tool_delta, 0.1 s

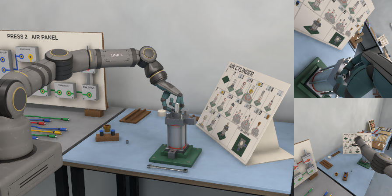R 77 465 1435, -7 98 -16, 91 0 -42, 1, tips 16 29 91, 15 47 93, 6 38 53. Base. Camera 1414, -1 27 96, 100 2 0

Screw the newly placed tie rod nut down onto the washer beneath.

R501500499491500450502t500498500i500502500m500500500 B500500500
